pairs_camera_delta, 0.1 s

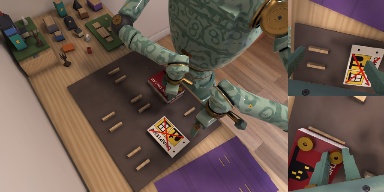R 119 -5 893, 0 51 86, -26 83 -49, 23. L 224 104 735, 0 50 86, -81 50 -30, 110. Base. Camera 823, 0 -51 -86

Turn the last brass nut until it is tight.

R: position x=+0 y=+0 z=+0 rotation rx=+0.1 ry=+3.1 rz=+5.2 grip=-8 | L: position x=+0 y=+0 z=+0 | base forward=+0 left=+0 turn_left=+0.0
